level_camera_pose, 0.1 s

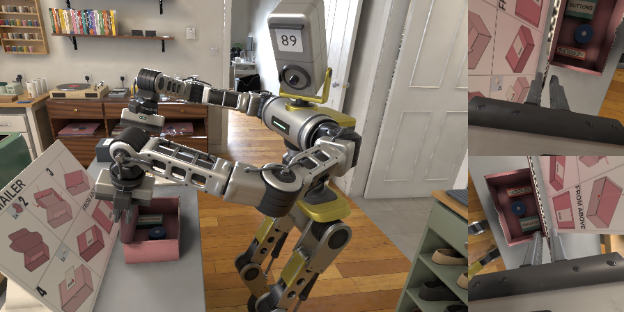R -262 341 769, -18 94 -29, -96 -23 -14, 14. L -240 410 568, -25 94 23, 96 23 14, 14. Base. Camera 574, 2 40 92, 100 -4 0
R434585442482594471404477486014 L440602392475594523596523514014 B500500500

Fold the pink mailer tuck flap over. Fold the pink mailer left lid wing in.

R438586443482594471404477486013 L442603392474594523596523514014
